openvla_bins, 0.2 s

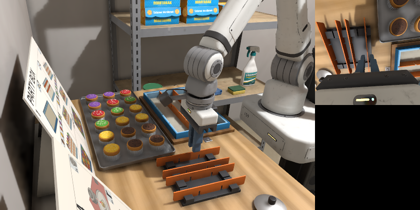R 98 105 697, -2 88 47, -32 -45 83, 13. Base. Camera 1250, 2 -89 -46

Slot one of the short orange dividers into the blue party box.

122 140 132 128 128 128 31 128 128 128
